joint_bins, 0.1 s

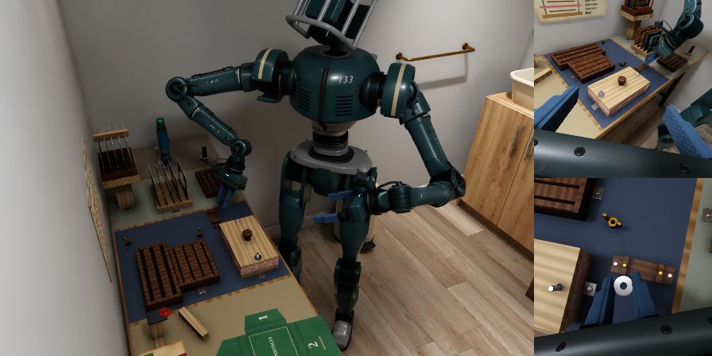R joints 66 70 -121 136 11 -72 -67, 300 -296 77, 44 -18 -88, -36 -93 1, 22. L joints 27 37 -22 103 -77 79 -63, 433 106 264, -4 -91 -42, -100 7 -5, 110. Torso joints 494. Base. Camera 1362 322 980, -77 -32 -55, -38 92 -1

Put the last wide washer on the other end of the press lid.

131 123 129 130 130 129 117 0 128 128 128 128 128 128 128 255 128 128 128 128
